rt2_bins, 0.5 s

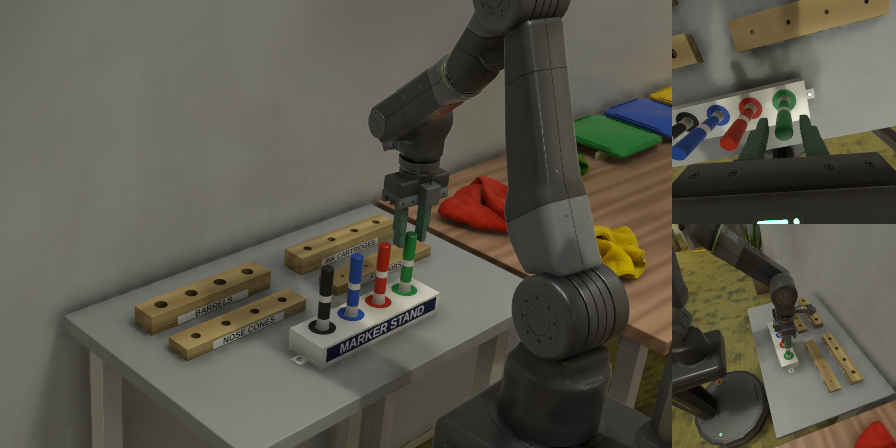R 466 -156 146, 0 0 -100, -15 -99 0, 38. Base. Camera -517 1135 960, 60 -67 -44, -72 -69 8

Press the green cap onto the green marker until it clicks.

0 128 129 179 128 128 128 167 128 128 128
